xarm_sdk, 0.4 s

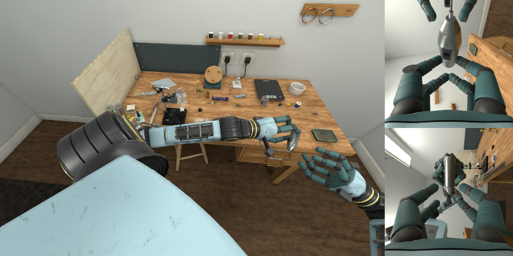R 516 -9 242, -15 97 18, -4 18 -98, 36, tips 19 -26 131, 19 26 131, -19 26 131, -19 -26 131. L 554 88 255, 83 -53 -15, -6 19 -98, 20, tips 18 18 130, 19 -18 131, -19 -5 126, -19 5 126. Camera 101 58 659, 39 48 -79, 78 -63 0
right.set_servo_cartesian([516.0, -8.9, 241.6, -79.6, 0.5, 9.1])
right.set_gripper_position(275)
right.move_thumb(18.6, -26.0, 131.1)
right.move_index(18.6, 26.3, 131.3)
right.move_middle(-18.6, 26.3, 131.3)
right.move_ring(-18.6, -26.3, 131.3)
left.set_servo_cartesian([554.5, 87.6, 255.3, -99.0, 7.4, -123.9])
left.set_gripper_position(150)
left.move_thumb(18.1, 17.8, 130.1)
left.move_index(18.6, -18.0, 130.5)
left.move_middle(-18.6, -5.3, 126.2)
left.move_ring(-18.6, 5.3, 126.2)

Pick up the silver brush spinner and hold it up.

right.set_servo_cartesian([515.3, -7.9, 240.7, -79.8, 1.1, 9.1])
right.set_gripper_position(270)
right.move_thumb(18.6, -25.8, 130.4)
right.move_index(18.6, 26.5, 131.0)
right.move_middle(-18.6, 26.5, 131.0)
right.move_ring(-18.6, -26.5, 131.0)
left.set_servo_cartesian([555.0, 75.4, 254.6, -98.3, 6.7, -124.2])
left.set_gripper_position(37)
left.move_thumb(18.7, 9.3, 127.6)
left.move_index(17.6, -2.1, 124.5)
left.move_middle(-18.6, -3.8, 125.7)
left.move_ring(-18.6, 3.8, 125.7)
